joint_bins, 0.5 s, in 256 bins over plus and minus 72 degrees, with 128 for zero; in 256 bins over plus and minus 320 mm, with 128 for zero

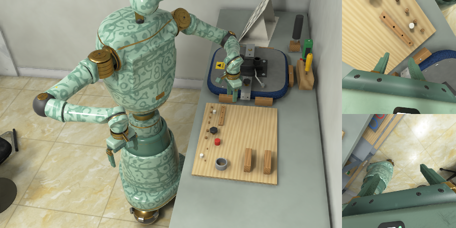R joints 94 87 -91 123 121 -105 69, 358 -407 202, -1 0 -100, 0 -100 0, 110. L joints 42 50 -44 120 108 -131 -18, 397 260 116, 0 0 -100, -88 47 0, 52. Torso joints 334. Base. Camera 1296 -1010 1367, -55 51 -66, 72 69 -6

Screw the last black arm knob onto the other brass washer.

128 128 128 128 128 128 128 255 144 102 103 114 119 130 225 121 128 128 128 128
